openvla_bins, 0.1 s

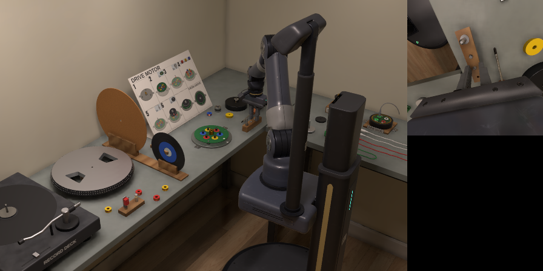R 236 -84 2514, 1 86 51, -80 -30 52, 20. Base. Camera 1261, 0 -86 -51

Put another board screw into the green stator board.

128 128 128 128 128 128 0 128 128 128
